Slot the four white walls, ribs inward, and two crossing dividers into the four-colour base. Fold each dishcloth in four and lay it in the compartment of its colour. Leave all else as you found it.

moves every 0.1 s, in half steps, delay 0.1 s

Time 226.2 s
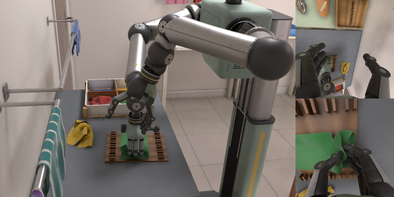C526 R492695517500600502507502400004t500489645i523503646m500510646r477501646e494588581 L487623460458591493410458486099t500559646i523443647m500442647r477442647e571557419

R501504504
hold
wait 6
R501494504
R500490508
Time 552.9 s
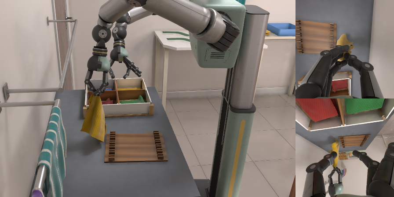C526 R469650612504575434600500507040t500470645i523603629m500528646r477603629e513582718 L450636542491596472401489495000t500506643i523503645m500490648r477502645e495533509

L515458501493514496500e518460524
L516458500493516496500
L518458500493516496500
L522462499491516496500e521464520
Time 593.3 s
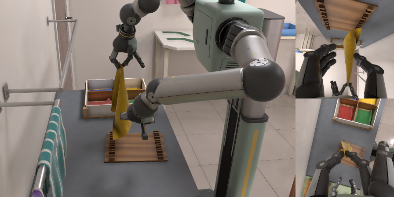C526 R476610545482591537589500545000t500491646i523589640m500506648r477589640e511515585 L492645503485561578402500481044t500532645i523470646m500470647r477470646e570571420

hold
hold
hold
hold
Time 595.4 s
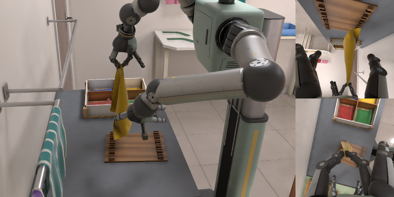C526 R475610546482592536590500543000t500491646i523589640m500506648r477589640e511515586 L492645504485561577402500480121t500570646i523399630m500432647r477397629e570571420

R499498504500510500500 L502498508500496500500t500491499m500510499
R499498506500512500500 L502498510500496502500t500493500m500511500
R500498508499516502500 L500500510500494502500t500494499m500511500
R498500509499520502500 L499500513500492502500t500494499m500511500
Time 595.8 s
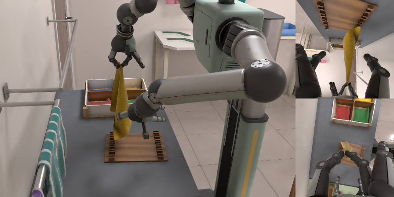C526 R475610546485591538593500536000t500491646i523589640m500506648r477589640e510516585 L492645505482561577403500477098t500560645i523399630m500445646r477397629e571571420

R496498507498522500500 L499498515500492502500t500493499m500511500
R497498507500522500500 L499498515502492500500t500492500m500511500
R497500507500522502500 L497500515502492501500t500492500m500512500
R496500507499526502500e500508490 L498500517500490502500t500491500m500512500
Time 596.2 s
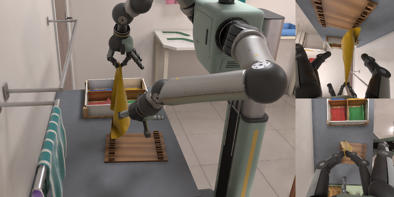C526 R474610547491592539598501520000t500491646i523589640m500506648r477589640e509518584 L491645508477560576404500471077t500553645i523399630m500458646r477397629e572572420

R496498509499530502500 L498500517500490502500t500491500m500512500
R496496511499530502500 L498500519502490501500t500491500m500511500
R496500511498530500500 L498500519502490501500t500491500m500505500
R494500510498530500500e498508490 L498500519500488502500t500491500m500504500
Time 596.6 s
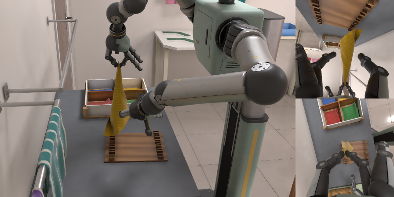C526 R473610548497592540600503501000t500491646i523589640m500506648r477589640e508519583 L490646510471559575406499465057t500544645i523399630m500470647r477397629e572573420

R496500509500528502500e504504489 L498500517500488502500t500490500
R498498509499528502500e500506492 L498500519502490501500t500489500
R498498509499530502500e497508497 L498500519502490501500t500498500i500499499m500505499r500501501
R494498510499530502500e499506494 L498500519500490502500t500496499i500501501m500510498r500504504
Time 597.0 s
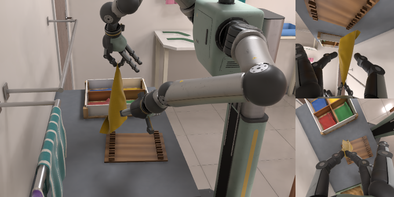C526 R472610550506592538597504476000t500491646i523589640m500506648r477589640e507520583 L489646514464558573410498457041t500533645i523399630m500474646r477397629e571574420

R496500509498528500500e501502496 L498500517500490502500t500498500i500499499m500499500r500500499
R496498511498530500500e501500498 L498500517502488501500t500499500i500498498m500497501r500499499
R496496509499530502500 L498500519502488501500t500496500m500495501
R496498509499530502500e497500503 L498500519500490502500
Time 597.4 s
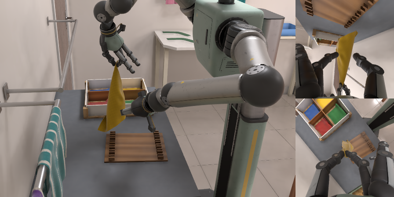C526 R470610551513593535589505454000t500491646i523589640m500506648r477589640e507520583 L488647518457556571414498449038t500531645i523399631m500476646r477398630e570575420

R496500511498528500500e499498502 L498500519500490502500i500497497
R496498511498528500500e497500505 L498500519502490501500m500499500
R496498509499530502500e494500510 L498500517502490501500
R496498509499530502500e491502513 L498500517500490502500e488512503
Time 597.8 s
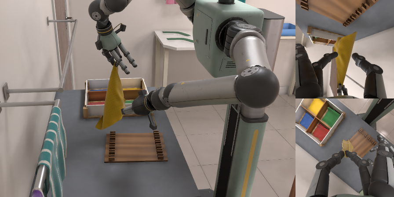C526 R469610552519593531578505438000t500491646i523589640m500506648r477589640e506519585 L487647521452555568417498444036t500528645i523399631m500474646r477397629e568576421

R496500511499530502500 L498500519500488502500
R496500511499530502500 L498502519502488501500
R496498511498530500500e488504517 L496500519502490501500
R496498511498528500500e492500516 L496500519500490502500
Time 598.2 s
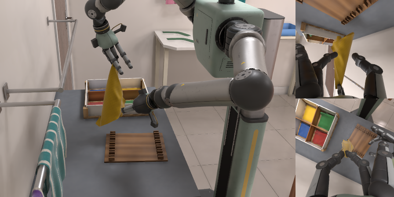C526 R468610554524594525559506420000t500491646i523589640m500506648r477589640e503520590 L485648525445554564423498436036t500528645i523399631m500474646r477397629e565578421

R496498509499528502500 L498500519500490502500
R498498509499530502500 L498500519500490502500
R498498511499530502500e486504526 L498500517502490501500
R496498511498530500500e490500527 L498502517502488501500
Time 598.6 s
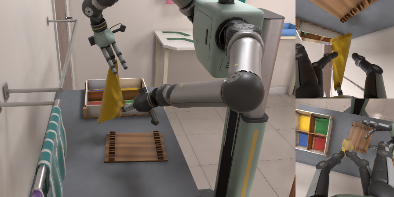C526 R466610555528594518540506408000t500491646i523589640m500506648r477589640e500520595 L484648529440553560428497431036t500528645i523399631m500474646r477397629e560580422

R496498509498530500500 L498500519500488502500
R496498511499530502500 L499500521500490502500
R496498511499528502500 L498500519502490501500
R496498511499528502500 L498502517502490501500
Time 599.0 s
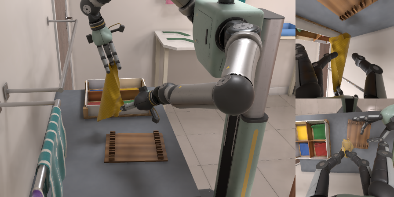C526 R465610557530595511518505402000t500491646i523589640m500506648r477589640e497521603 L483648532435551556434498425036t500528645i523399631m500474646r477397629e556583424

R498498509498530500500e491504531 L498500517500490502500
R498498509498530500500e493502532 L498500519500488502500
R498498511499530502500e490506535 L498500519500488502500
R496498511499530502500 L496502519500490502500
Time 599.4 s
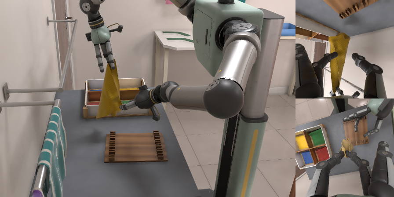C526 R464610558531595504498505400000t500491646i523589640m500506648r477589640e495522611 L482649535430550551440498420036t500528645i523399631m500474646r477397629e550587427

R496498511498528500500 L496502519502490501500
R496500509498528500500 L498500517502490501500
R498498509499530502500 L498500519500488502500
R498498509499530502500 L498500519500488502500
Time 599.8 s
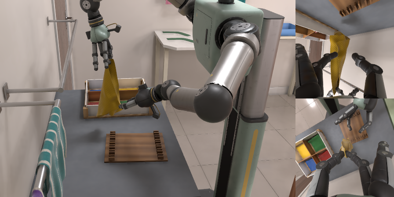C526 R462610559529595495473504404000t500491646i523589640m500506648r477589640e492524619 L480649539425549546447499415036t500528645i523399631m500474646r477397629e545592430

R498498511499530502500 L498500519500490502500
R498498511499530502500 L498500519500490502500e474530527
R498498509498528500500 L498502519502490501500e474532529
R498500509498526500500 L498502517502490501500e478534528
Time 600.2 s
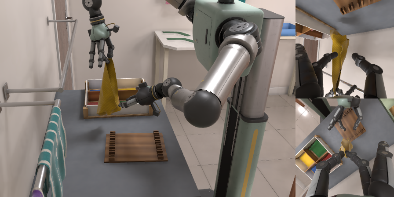C526 R462610561526596489454502411000t500491646i523589640m500505648r477589640e490527629 L480649542422548540453499412036t500528645i523399631m500474646r477397629e540599435

R497500507499524502500 L497500515500490502500
R499498506499520502500 L499500515500492502500
R499498506498518500500 L501500512500494502500
R501498506498516500500 L500500510500494502500
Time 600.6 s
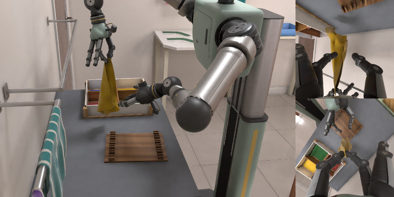C526 R460610562522596483437501422000t500491646i523589640m500505648r477589640e489530635 L478650545419547535460500408036t500528645i523399631m500474646r477397629e536607441

R501498504500514500500 L500500508500494502500
R501498504500512502500 L502500508
R501498504500510502500 L502500508500496500500
R500498502500506500500
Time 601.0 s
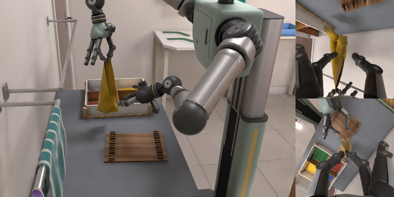C526 R460610563520596481430500429000t500491645i523589640m500505648r477589640e489532639 L478650547417546533463500407036t500528645i523399631m500474646r477397629e534612446

R502498501500504500500 L503498503500498502500
hold
hold
L504498501500500500500
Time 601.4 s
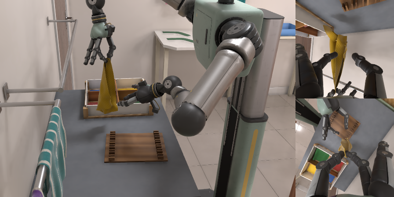C526 R460610563519596480428500431000t500491645i523589640m500505648r477589640e489532640 L478650547417546532464500407036t500528645i523399631m500474646r477397629e533614448

hold
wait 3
L505498503
R502500500
hold
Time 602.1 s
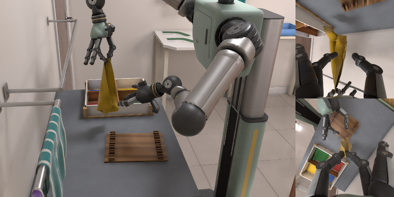C526 R460610563519596480428500431000t500491645i523589640m500505648r477589640e489532640 L478650547417546532464500407036t500528645i523399631m500474646r477397629e533614447

hold
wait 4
L502500501t500498500i500498498m500503500
L500500502t500495500m500505500
L497500503t500499500m500501500
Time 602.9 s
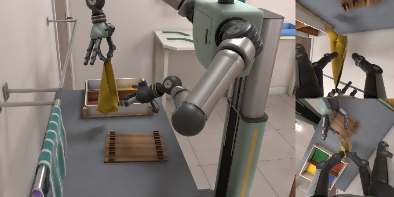C526 R460611563519596480428500431000t500491645i523589640m500505648r477589640e489532639 L478650547417546532464500407036t500528645i523399631m500474646r477397629e533614448

L493502504t500496499i500499499m500505498r500502502
L489502507t500499500i500497498m500501500r500501500
L487504507m500502500r500501500
L489504507t500497499i500499499m500505499r500502501
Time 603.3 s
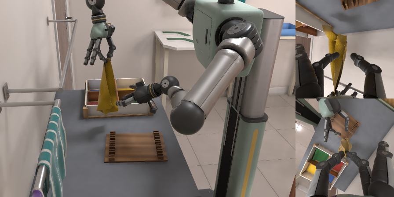C526 R460611563519596480428500431000t500491645i523589640m500505648r477589640e489532639 L475651548417546532464500407028t500524644i523400632m500479646r477399630e532613447

L487504507t500493498i500505504m500511497r500504503
L487502507t500501500i500499499m500499500r500498499
L487504505t500501501m500495502r500498499
L489506505r500497498e492486500
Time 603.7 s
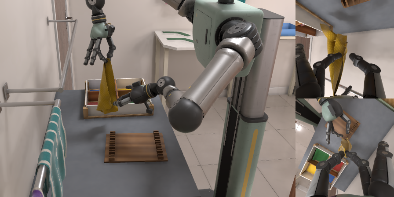C526 R460611563519596480428500431000t500491645i523589640m500505648r477589640e489532639 L471652549417546532464500407018t500521643i523401632m500485644r477401631e531611447

L489506505m500497501
L487504507
L487506507
L489506505
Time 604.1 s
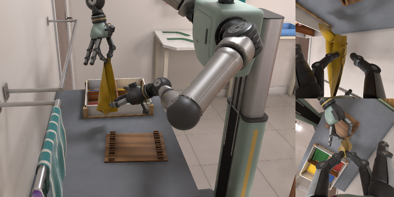C526 R460611563519596480428500431000t500491645i523589640m500505648r477589640e489532639 L468653550417546532464500407027t500523645i523398629m500479647r477397629e529609448

L488506503
L488506501
L488506501
L490506500
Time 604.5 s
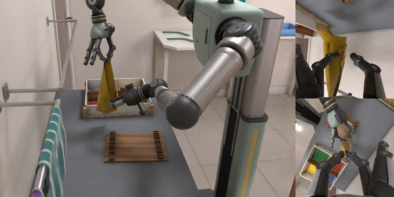C526 R460611563519596480428500431000t500491645i523589640m500505648r477589640e489532639 L464655550417546532464500407027t500523645i523398629m500479647r477397629e529609448

L492504500
L494502501
L496500501
hold
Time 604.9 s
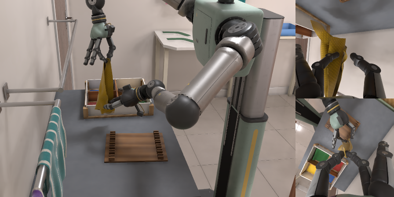C526 R460611563519596480428500431000t500491645i523589640m500505648r477589640e489532639 L462656550417546532464500407027t500523645i523398629m500479647r477397629e529609448

hold
hold
hold
hold
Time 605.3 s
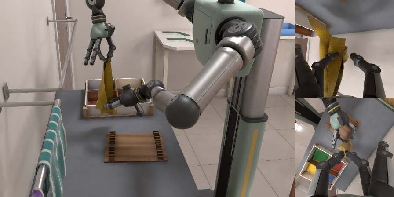C526 R460611563519596480428500431000t500491645i523589640m500505648r477589640e489532639 L461656550417546532464500407027t500523645i523398629m500479647r477397629e529609448

hold
L502500500
L500502498
L495502497
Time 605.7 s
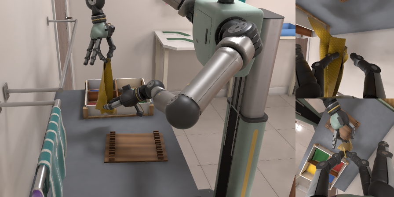C526 R460611563519596480428500431000t500491645i523589640m500505648r477589640e489532639 L461656550417546532464500407027t500523645i523398629m500479647r477397629e529609448

L493502497
L491502498
L490504500
L490504502
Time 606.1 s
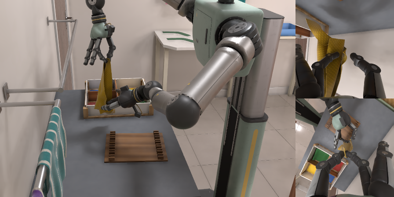C526 R460611563519596480428500431000t500491645i523589640m500505648r477589640e489532639 L459657549417546532464500407027t500523645i523398629m500479647r477397629e529608448

hold
hold
hold
hold
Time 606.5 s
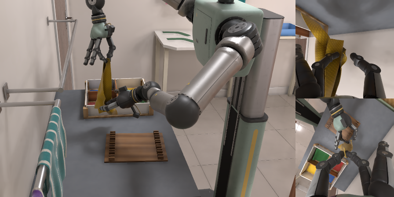C526 R460611563519596480428500431000t500491645i523589640m500505648r477589640e489532639 L458658549417546532464500407027t500523645i523398629m500479647r477397629e529609448

hold
hold
hold
hold
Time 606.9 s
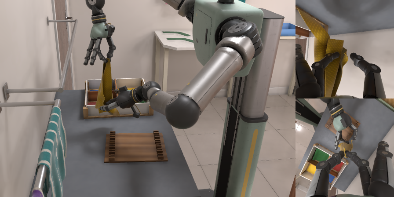C526 R460611563519596480428500431000t500491645i523589640m500505648r477589640e489532639 L458657549417546532464500407027t500523645i523398629m500479647r477397629e529609448

hold
hold
hold
hold
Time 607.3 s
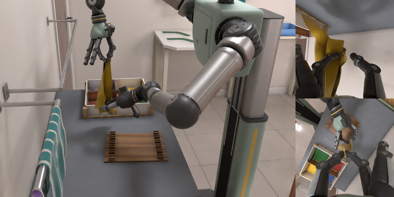C526 R460611563519596480428500431000t500491645i523589640m500505648r477589640e489532639 L458657549417546532464500407027t500523645i523398629m500479647r477397629e529609448

hold
hold
hold
hold
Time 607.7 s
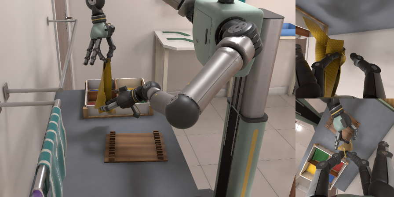C526 R460611563519596480428500431000t500491645i523589640m500505648r477589640e489532639 L458657549417546532464500407027t500523645i523398629m500479647r477397629e529609448

hold
hold
hold
hold
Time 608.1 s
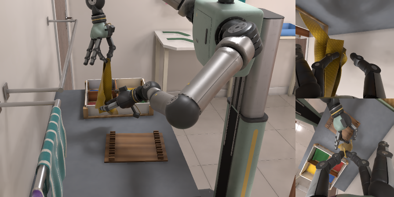C526 R460611563519596480428500431000t500491645i523589640m500505648r477589640e489532639 L458657549417546532464500407027t500523645i523398629m500479647r477397629e529609448

hold
hold
hold
L502500501500504500500
